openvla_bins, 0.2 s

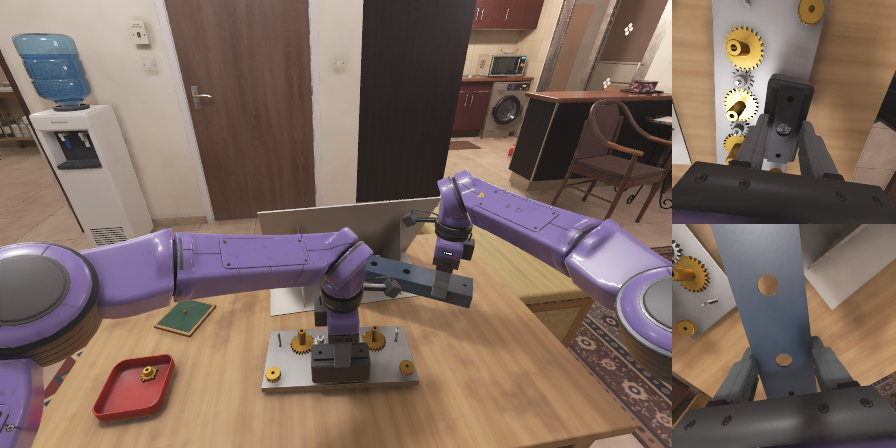R 230 126 670, 0 87 50, 37 -46 80, 62. L 10 232 565, 0 87 50, 5 50 -87, 38. Base. Camera 568, 0 -86 -50

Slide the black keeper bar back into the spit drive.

128 128 128 128 128 128 140 128 128 128 128 128 128 0 128 128 128
